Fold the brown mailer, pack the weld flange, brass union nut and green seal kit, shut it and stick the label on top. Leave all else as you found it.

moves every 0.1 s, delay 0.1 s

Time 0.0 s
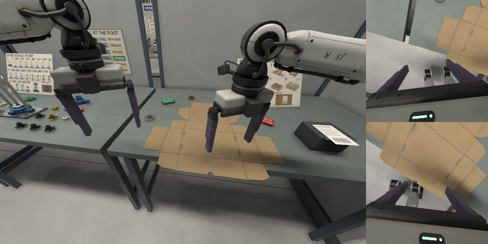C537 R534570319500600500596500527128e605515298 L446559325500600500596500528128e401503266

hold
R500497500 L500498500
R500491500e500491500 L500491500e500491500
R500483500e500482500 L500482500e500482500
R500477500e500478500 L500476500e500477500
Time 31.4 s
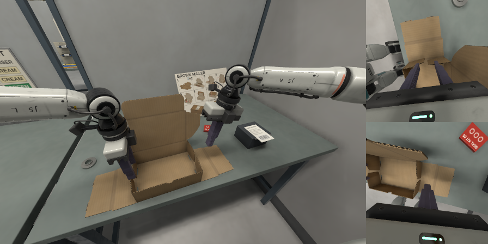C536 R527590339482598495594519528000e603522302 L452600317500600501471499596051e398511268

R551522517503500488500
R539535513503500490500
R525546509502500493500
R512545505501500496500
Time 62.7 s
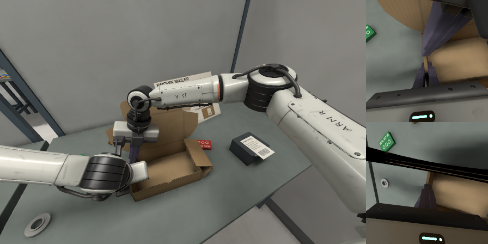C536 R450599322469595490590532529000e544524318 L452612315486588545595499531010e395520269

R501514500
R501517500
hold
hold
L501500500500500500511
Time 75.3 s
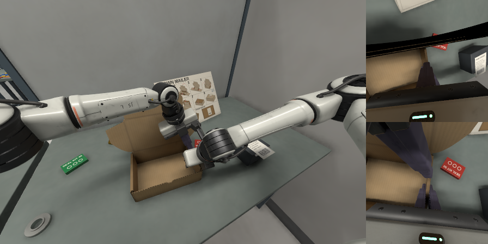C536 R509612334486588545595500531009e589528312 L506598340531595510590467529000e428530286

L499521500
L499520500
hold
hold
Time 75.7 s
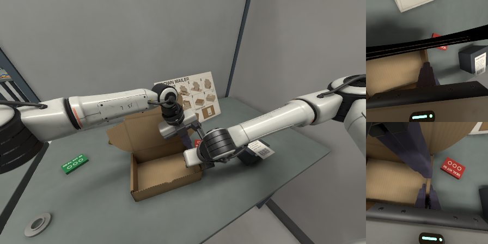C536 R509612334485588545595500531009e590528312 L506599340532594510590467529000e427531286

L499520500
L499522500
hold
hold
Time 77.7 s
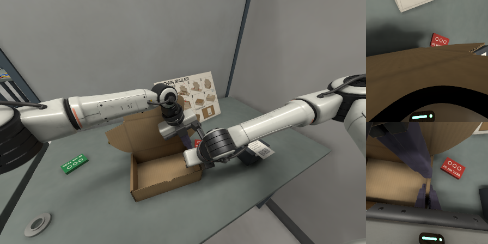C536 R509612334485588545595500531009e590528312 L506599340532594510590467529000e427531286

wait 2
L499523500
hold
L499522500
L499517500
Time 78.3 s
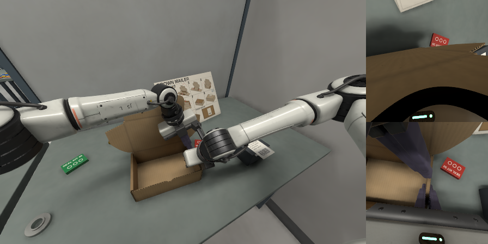C536 R509612334485588545595500531009e590528312 L506599341532594511590466529000e427531286

L499513500
L499511500
hold
L499514500
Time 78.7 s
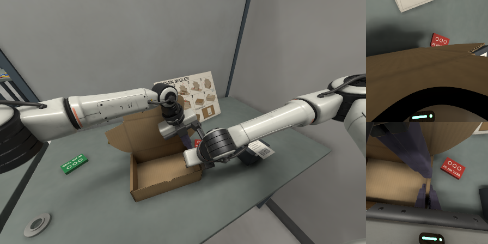C537 R509612334485588545595500531009e590528312 L506598340531595510590467529000e427530285

L499517500
L499518500
hold
hold
R499498500500500500515
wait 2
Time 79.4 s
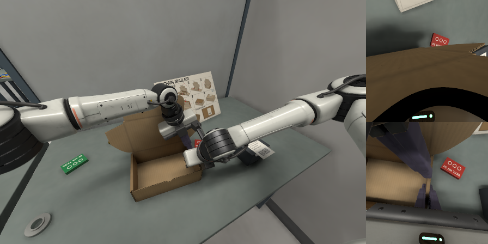C536 R509612334485588545595500531009e590528312 L506599340532594510590467529000e427531286

hold
L499517500
hold
hold
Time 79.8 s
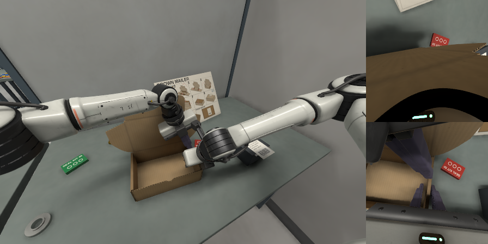C536 R509611334485588545595500531024e590528312 L506599341532594510590467529000e427531286

hold
hold
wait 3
L498512500
L498505500
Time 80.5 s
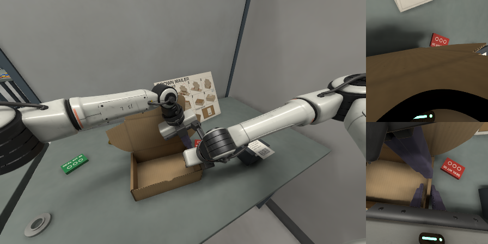C536 R509611334485588545595500531024e589528312 L506599340532594510590467529000e427531286

L499497500
L499489500
R500499500 L500486500
hold
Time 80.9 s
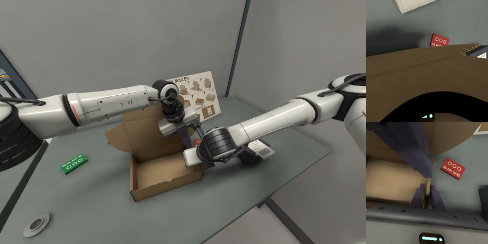C537 R509611333485588545595500531024e589527311 L506597340530595510590469530000e428529285

hold
hold
hold
R500495498499500499506 L501490497
R501489496498500499500 L499482493500500501540
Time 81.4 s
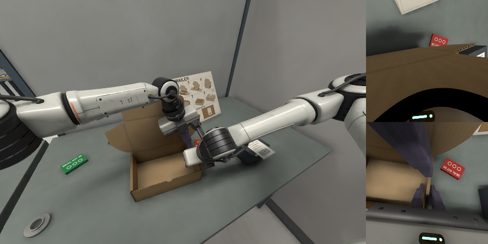C537 R509611333485588545595500531024e589527311 L506595340530595510590469530000e428528285

R501480495498500499500 L478486485499500502540
R502473495497500499500 L456495477498500503540e457487486
R502466494493500498500 L444499474498500504540
R506464490489503497520 L443499473498500504540
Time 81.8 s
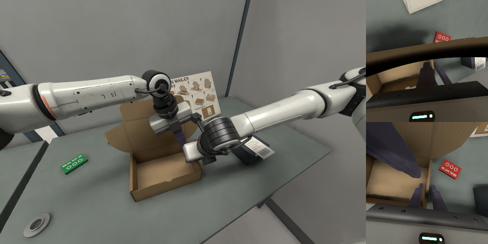C537 R509603331487590542595500531030e591523310 L497590334527596509591471530002e419523282

R524474485489516500500 L443499472498500504540
R543486482490530503500 L443499472498500504536
R553492480491537504500e537502475 L444499472498500505500
R554493480492538504500e538504472 L443500473498501505500e463496467
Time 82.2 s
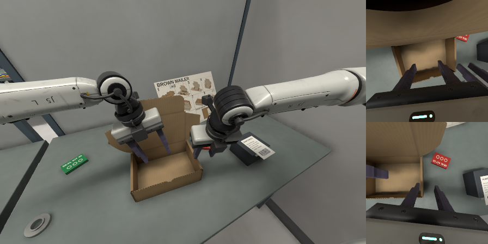C537 R520592326494595530600504509050e599518304 L472589322522597508592477531078e398521271

R554493480492538503500 L442501473497501505500e465497466
R554493480491538503500 L443502472497500505500e467501464
R554493480491539504500 L444504472498500505500e469505462
R554493480491539504500 L444505473498500504500e472506460
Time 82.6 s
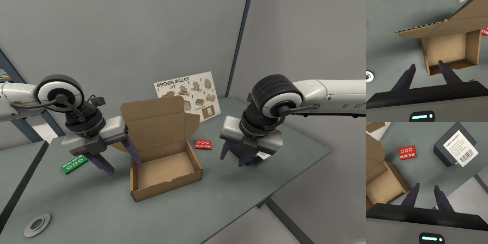C537 R540588318501598521591508460050e616523290 L451589312516598506594483530078e382520257

R554493479491538503500 L443507473497500504500e475507459
R553494480491537503500 L443509473497500505500e478509459
R546495483493532502500 L443508473498500505500e481510458
R535496487494525501500 L444508472498500505500e484511457
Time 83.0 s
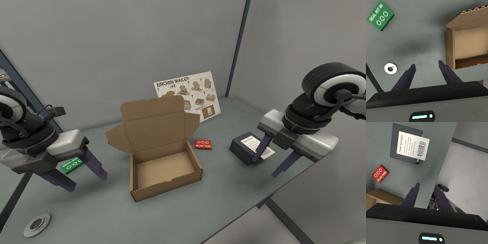C537 R565584308501600506549505413050e629536270 L424592300510599503595490531078e370524238

R520498493496515500500 L443509472498500505500e487513457
L444511474498500505500e490513458
L449519476498500504500e494512464
L457528479498500504500
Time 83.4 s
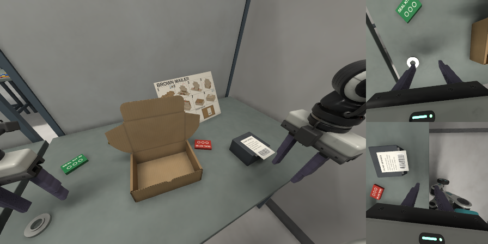C537 R574583304499600500527500404050e631542262 L399595288504600502595496531078e364529219

L474534487
L490534495
L498522500
hold
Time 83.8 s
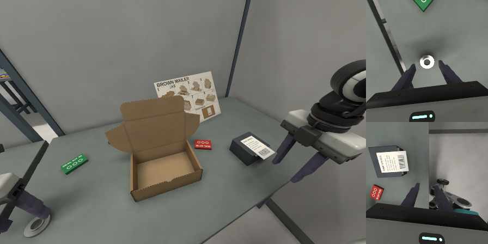C537 R574583304500600500527500404050e631542262 L387609282501600500595499531078e363534211

hold
hold
L501511498
L501521496
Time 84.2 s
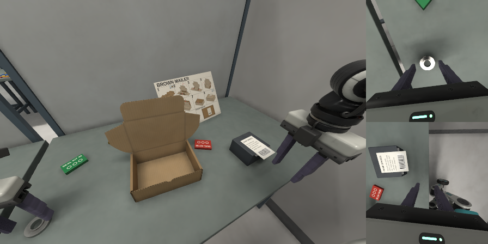C537 R574583304500600500527500404050e631542262 L387611282500600500595500531078e363535212

L500518497
L500508499500500500460
L500503500500500500460
L500502500500500500460
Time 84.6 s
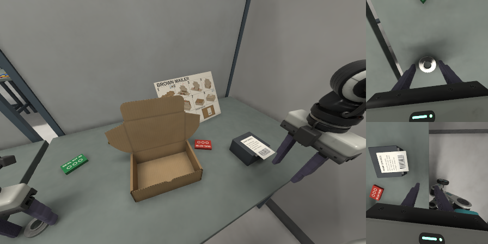C537 R574583304500600500527500404050e631542262 L387617281500600500595500531078e363536212

L500501500500500500460
L500501500500500500490
L500501500500500500490
L500501500500500500490
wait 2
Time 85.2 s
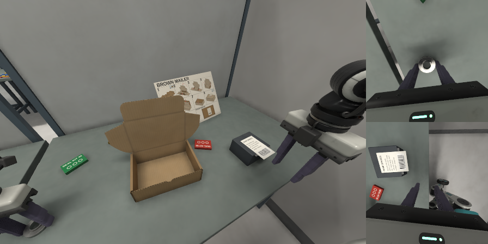C537 R574583304500600500527500404050e631542262 L387618281500600500595500531057e363536212

hold
L500497500
L500489500
L501468501
L504451502
L518450507
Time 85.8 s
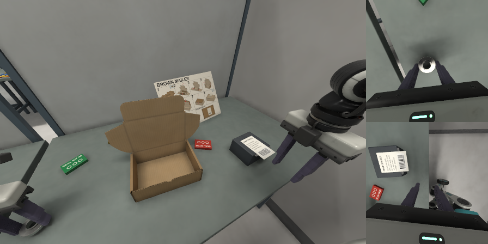C537 R575583304500600500527500404050e631542262 L387614281500600500595500531057e363535211

L533460513e503480525
L545475519
L552487521
L555493522
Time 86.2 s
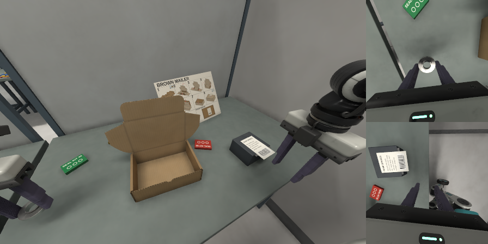C537 R574583304500600500527500404050e631542262 L400594286500600500595500531057e364528220

L555493522
L555493522e522486548
L555494523e526484546
L555494522
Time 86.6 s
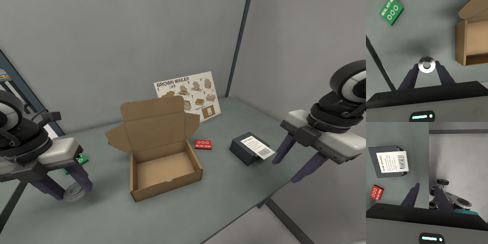C537 R574583304500600500527500404050e631542262 L424591296499600499595501531057e372522242

L555494522
L555496522
L554498523e541493538
L555499523e544494535
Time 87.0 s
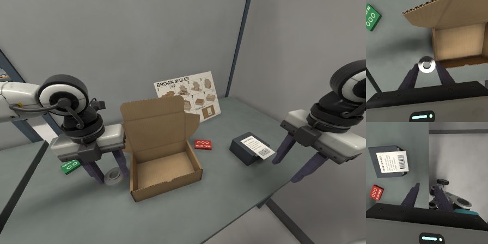C537 R574583304500600500527500404050e631542262 L448589305500600499595501531057e388517262

L555499523e546497532
L555500523
L554502522
L553508522
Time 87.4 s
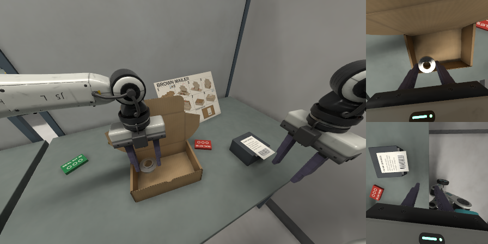C537 R574583304500600500527500404050e631542262 L472589314500600499595501531057e409516276

L548516521
L533534515
L517547508
L505547504
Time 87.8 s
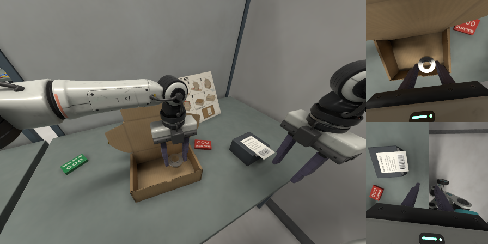C537 R574584304500600500527500404050e631542262 L492597322500600499595501531057e428522284

L500538502
L499526500e500509501
L499516500e502504501
L499508500
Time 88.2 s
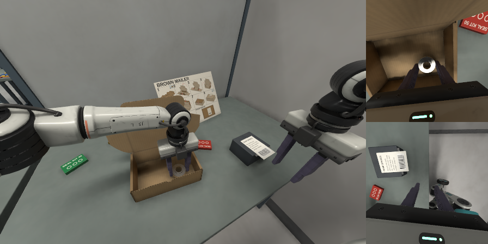C537 R574583304500600500527500404050e631542262 L494614323500600500595500531057e431531286

L500504500500500500520
L500502500
L500501500
hold
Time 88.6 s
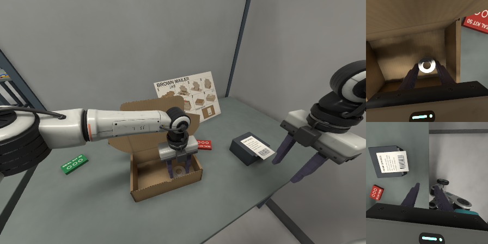C537 R574584304500600500527500404050e631542262 L494617323500600500595500531057e431532286

hold
hold
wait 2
L500493500
L500483500
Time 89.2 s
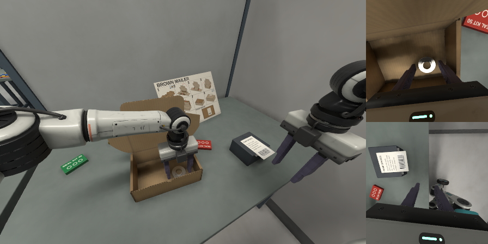C537 R574584304500600500527500404050e631542262 L494617323500600500595500531077e431532286

L500461500
L498444499500500500494
L486445495501500501500
L472458491502500501500
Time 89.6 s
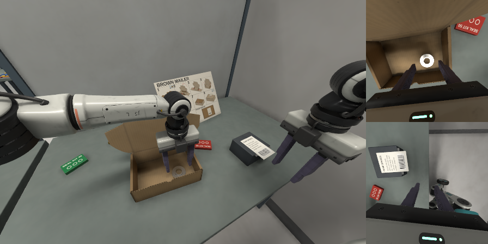C537 R574584304500600500527500404050e631542262 L494601323500600500595500531077e430524284

L457476486503500501500
L446491482503501501500
L442498480503501501500
L441500480503500502500e448493468
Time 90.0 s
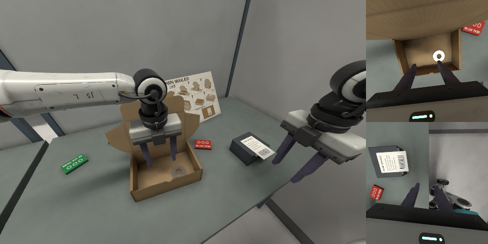C537 R574584304500600500527500404050e631542262 L480590318499600504595500531071e412516277

L441501479503500502500
L441500479503501502500
L441500480504501502500
L441500480504500502500
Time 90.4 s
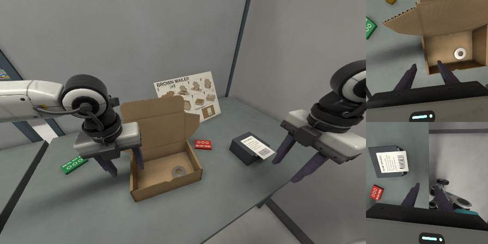C537 R574583304500600500527500404050e631542262 L451589309497599511596499529071e389515262

L441500480503500502500e463509449
L441500480503500502500e467512445
L441500482504501502500e472515442
L443500487504501502500e479518447
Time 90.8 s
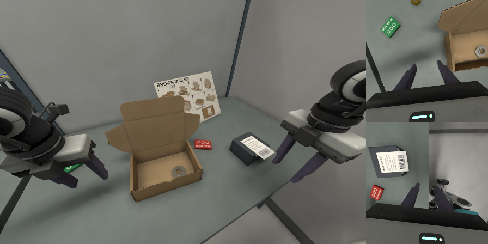C537 R574583304500600500527500404050e631542262 L425588300496598518596499529071e372519239

L453502510505500503500e489513471
L466505534506500503500e499505500
L482507552506501503500e506499524
L494507560506501503500e510497536
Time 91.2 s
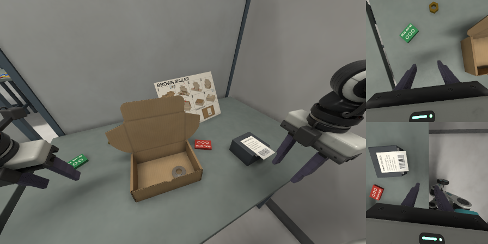C536 R575583304500600500527500404050e631542262 L407589302494597525596499528071e366525226

L499507563507501503500e515498543
L501507563507501502500e516500540
L501507563507501502500e519502540
L501507563508500502500e522504541
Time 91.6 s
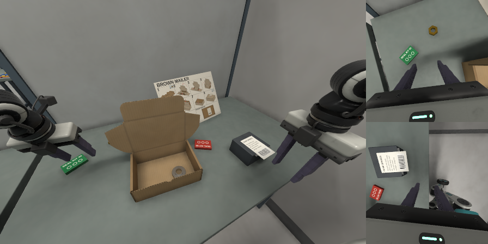C537 R574583304500600500527500404050e631542262 L404592330491594534597500526071e372524242

L501507563508500502500
L502508563508501502500
L502515560507501502500
L502523554506501502500
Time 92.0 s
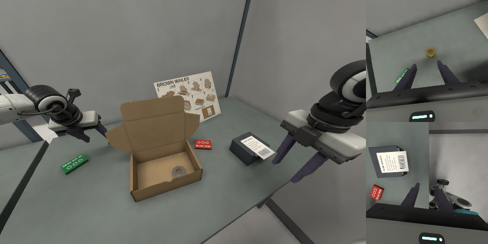C537 R574583304500600500527500404050e631542262 L404596357489590543597500525071e382527259

L502530534505501502500
L502532514
L501521503502500500500
L501508501
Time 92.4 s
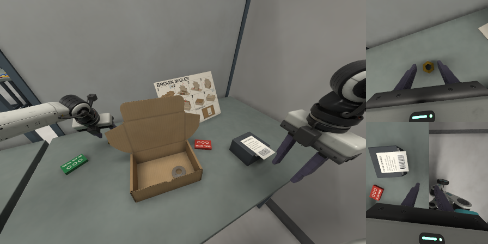C537 R574583304500600500527500404050e631542262 L404607371488587548597501524071e390535268

hold
hold
L501511499500499500500
L501521499500498500500
